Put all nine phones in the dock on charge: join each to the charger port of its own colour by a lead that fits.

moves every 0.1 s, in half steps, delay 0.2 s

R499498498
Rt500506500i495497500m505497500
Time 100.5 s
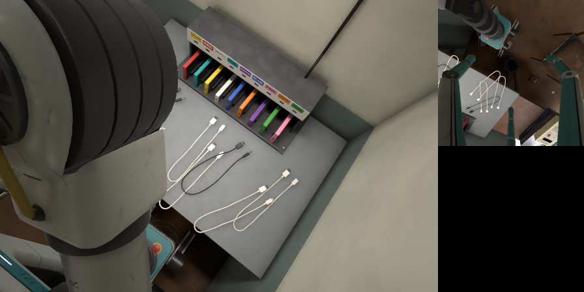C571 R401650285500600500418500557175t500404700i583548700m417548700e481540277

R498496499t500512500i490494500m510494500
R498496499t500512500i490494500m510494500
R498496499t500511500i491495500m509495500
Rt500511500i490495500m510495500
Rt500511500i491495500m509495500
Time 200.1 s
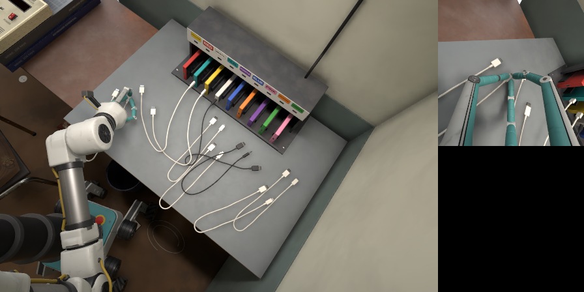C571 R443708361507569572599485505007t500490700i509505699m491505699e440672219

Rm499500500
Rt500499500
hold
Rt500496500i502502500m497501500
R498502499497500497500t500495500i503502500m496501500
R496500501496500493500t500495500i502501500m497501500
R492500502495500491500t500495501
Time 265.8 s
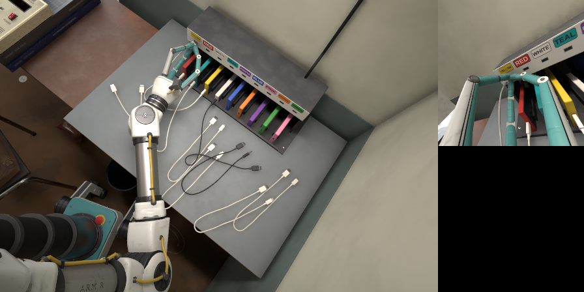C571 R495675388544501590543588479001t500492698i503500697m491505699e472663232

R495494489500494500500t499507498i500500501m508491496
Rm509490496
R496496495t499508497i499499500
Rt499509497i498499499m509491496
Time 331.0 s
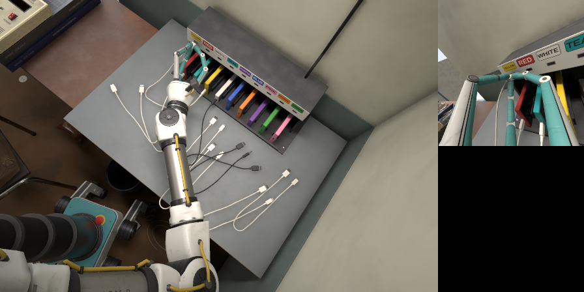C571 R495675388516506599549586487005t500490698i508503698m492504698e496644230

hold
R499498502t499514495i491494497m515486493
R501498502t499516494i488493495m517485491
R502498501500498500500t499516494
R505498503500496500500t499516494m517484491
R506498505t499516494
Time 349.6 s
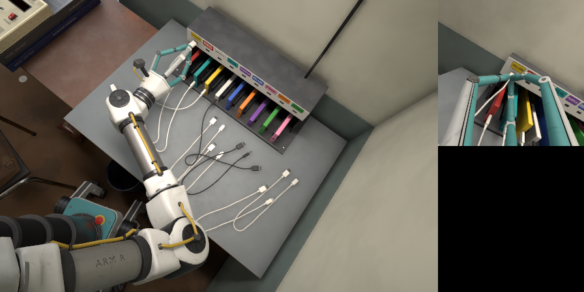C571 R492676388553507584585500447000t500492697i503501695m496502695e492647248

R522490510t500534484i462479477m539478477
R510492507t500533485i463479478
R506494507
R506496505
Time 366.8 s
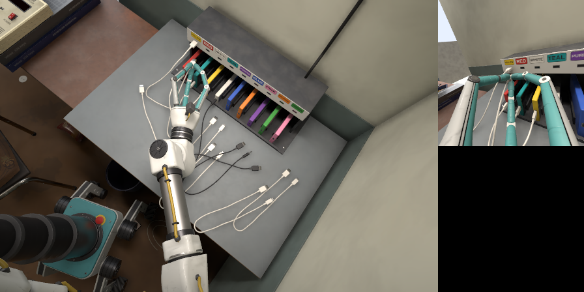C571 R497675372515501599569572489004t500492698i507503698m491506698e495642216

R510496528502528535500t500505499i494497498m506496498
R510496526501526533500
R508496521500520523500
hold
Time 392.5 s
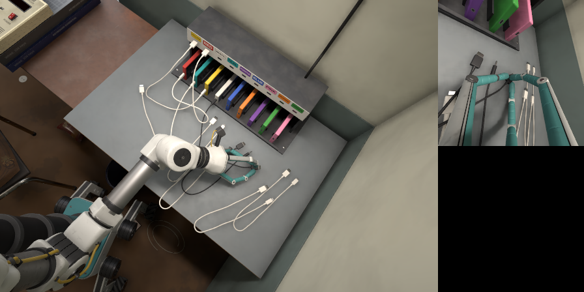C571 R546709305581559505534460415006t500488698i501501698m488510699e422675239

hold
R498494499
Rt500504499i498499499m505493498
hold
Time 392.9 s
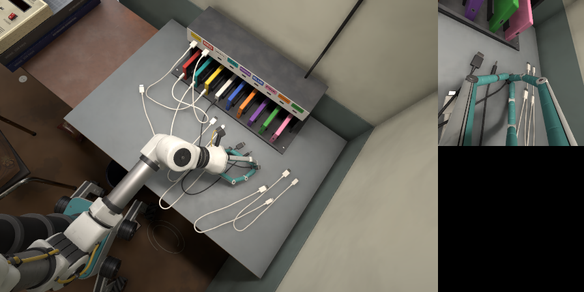C571 R546709305581559505534460415005t500488698i501500698m488510699e422675239

hold
hold
hold
R499492498
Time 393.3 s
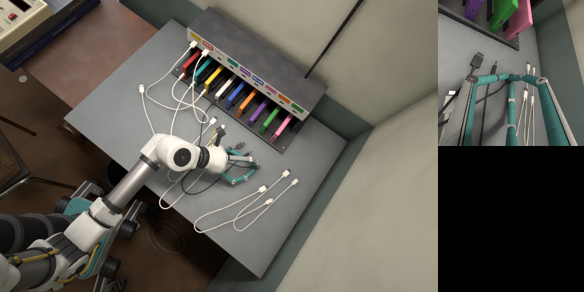C571 R546708305581559505534460415006t500488699i501500698m488509699e422675239

R499488498
R498482499i499500500
R498478499
R498474499
R498472499
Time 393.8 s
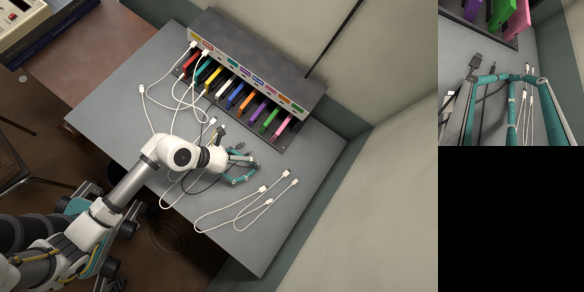C571 R546707305581559505534460415006t500488699i501500698m488509699e422675240

R498476499
R498482499
hold
hold
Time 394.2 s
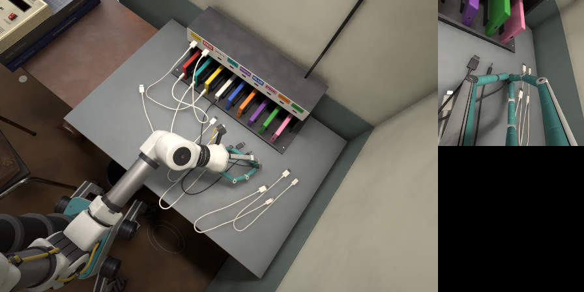C571 R546703305581559505534460415006t500488699i501500698m488509699e422675240

hold
hold
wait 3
R498502494501500502500t500505498i500499499m505493498
R498510492499500504500
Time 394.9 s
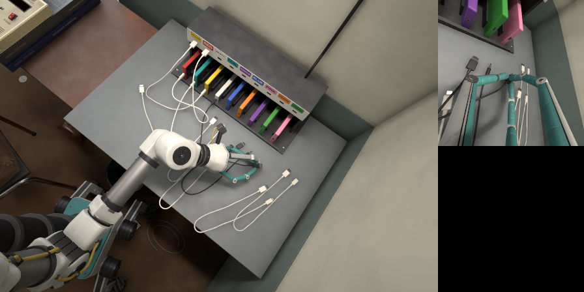C571 R546702305581559505534460415006t500488699i501500698m488509699e422675240

R500518492500498506500
R502522493498498509500
R501520496
R501512498499500504500t500504499m504495498
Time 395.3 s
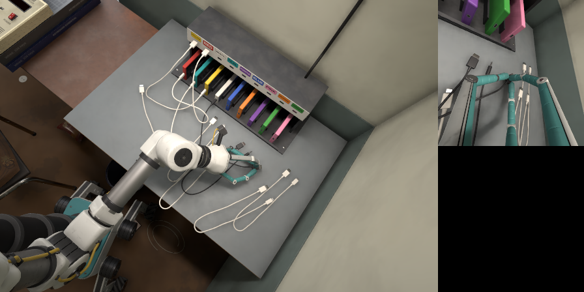C571 R546705304579561505536461415006t500488698i501500697m487509699e423675240

Rt500501500m502498500
Rt500499500i501500500m499500500
R498500499t500499500i501501500m499501500
Rt500498499i502502500m498501499
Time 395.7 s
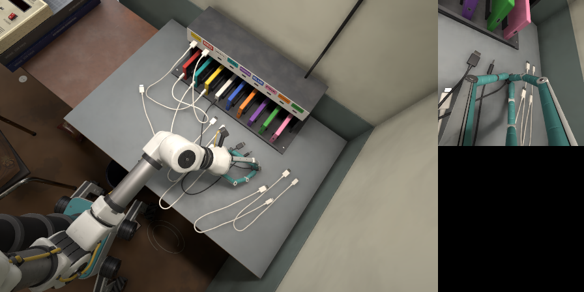C571 R546707304578563505537461415008t500487699i501500697m487509700e423675240

Rt500498500i503502500m498501500
Rt500494500i507504501m495502500
Rt500490501i516509502m492503500
Rt500493501i515509502m494502500
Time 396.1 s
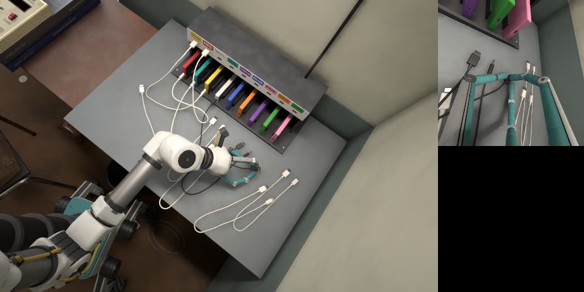C571 R546708304577563505537461415015t500483699i505502697m484511699e423675240

Rm498500500
Rt500498500i504503500
Rt500497500
Ri501501500
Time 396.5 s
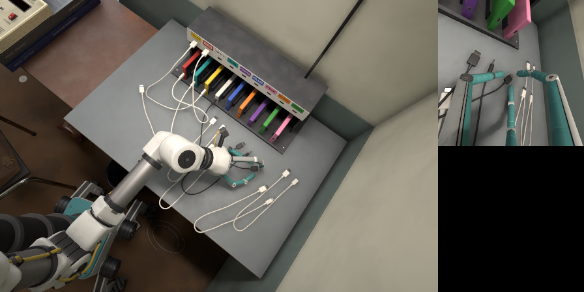C571 R546707303578563505537461415034t500477699i520512699m479513699e423675240

R498496501t500497501
hold
R498494501
R498490499t500497501
R498486499
R498484499t500499500e510500497
R499482496t500502499
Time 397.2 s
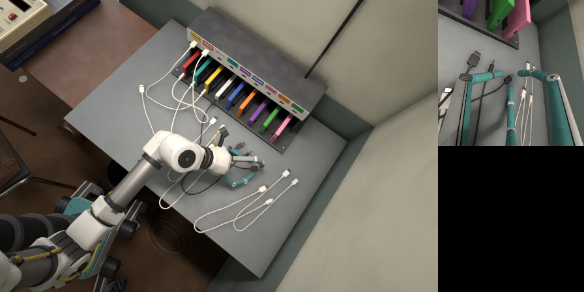C571 R546707304577563505537461415037t500474700i521512699m479512699e423675241

R498480492
R500478492t500501500
R497476490t500502500i498499500m502499500
R493472490505500503500t500504500i496498500m504498500
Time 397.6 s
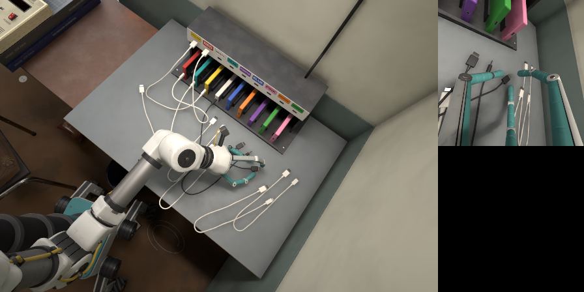C571 R546705303577563505537461416036t500475699i521512699m479512699e424675240

R483470486510500507500t500505500
R468464484518500511500t500504500i496498500m504498500
R456460484523498516500t500504500i497498500m504498500
R453470489523498516500t500503499i496498499m504498499
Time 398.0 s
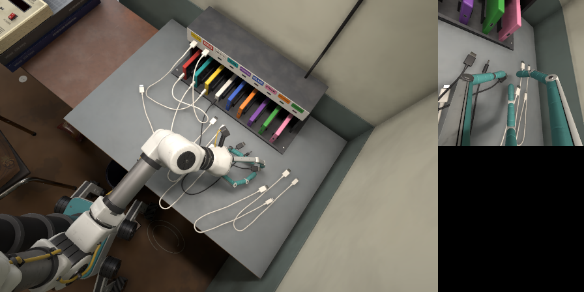C571 R545701302576565507538465414027t500480699i517510699m482510699e423675239

R457484496520498513500t500507498i491495497m509495497e475500485
R467496501513500509500t500500501i500499500m500499500e482500489
R478504502t500503499i497498499m503498499
R486504502t500498501i504502502m496502502
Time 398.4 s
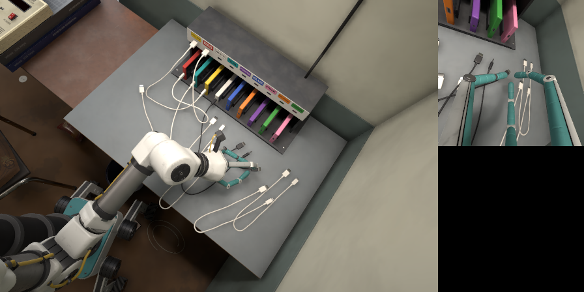C571 R538697301571569516541478411012t500486698i510506697m490506697e418675237

hold
hold
hold
hold
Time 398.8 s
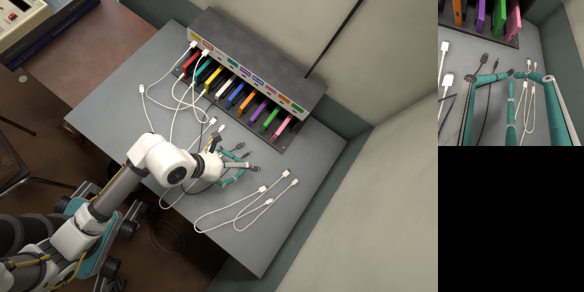C571 R536698301570569517541481411018t500484699i514508699m486508699e417675236

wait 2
R508500500i499499500m501499500
R521504500502502499500t500505499i494496498m507496498
R534512501502506499500t500501500i499499500m502499500
R540518503500508500500t500502499i498499499m502499499
R540526503500508500500t500505499i493497498m506497498
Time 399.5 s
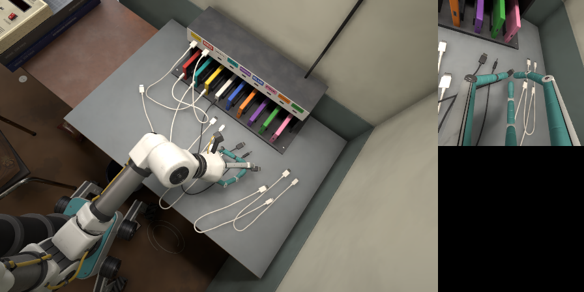C571 R538699302570569517540481410010t500487699i510505698m490505698e419675237

R537532504500508500500t500501500i499500500m501500500
R525534501t500503499i496498499m505497499
R513530500500506500500t500497501i505503502m495503502
R504524499e506500498
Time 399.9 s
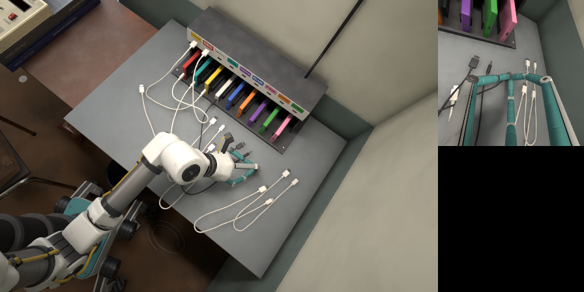C571 R545704302570570513536481409005t500489698i507504698m493504698e422675241

R499518498
Rt500499501
hold
R498506499500500500500t500498501
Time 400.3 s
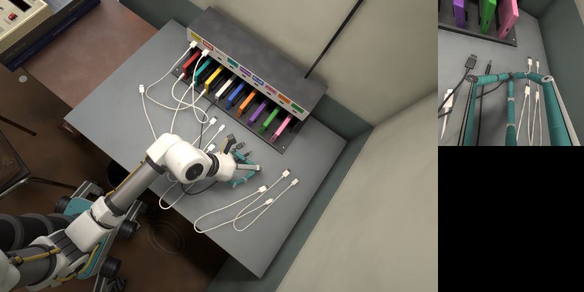C571 R546707302571569512534481408012t500488699i511507699m489507699e422675241

hold
Rt500497501
hold
Rt500494501i503501500m498501500
R500504500496500501500t500493501
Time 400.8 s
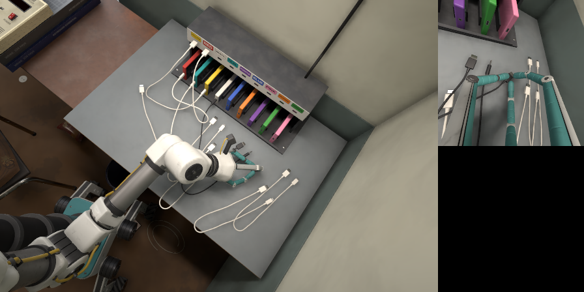C571 R546707302571569513534482408012t500489699i511507699m489507699e422675241

R501502502494500500500t500492502i502501500m498501500
R500502506492500500500t500492502
R498502507489500499500
R496500507487500498500t500499500
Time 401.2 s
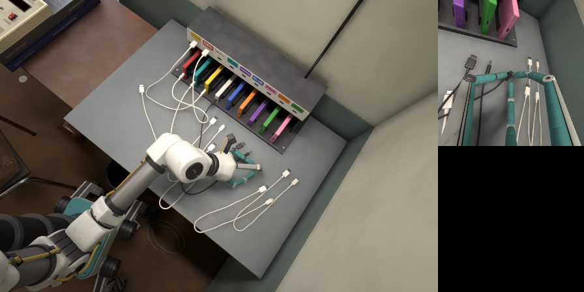C571 R546708302571569511534479408021t500481700i514508699m486508699e423675242

R496500507481500493500t500501500
R494502508480502489500t500502500
R493502506481502485500i499500500m501499500
R490506507486502479500t500507498i493496498m507496498
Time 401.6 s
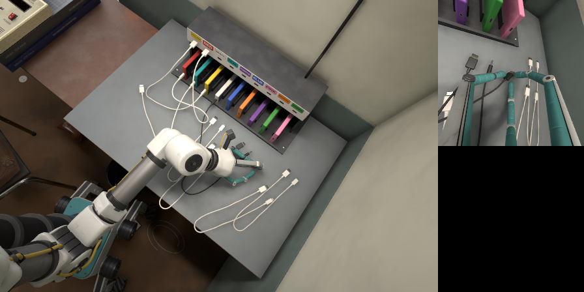C571 R546708303572569506534472410021t500480700i514508699m487508699e424675243

R490508507489500478500t500503499i500500501m499500500
R490508507492500481500i502501501
Rm496502501
Rt500498501
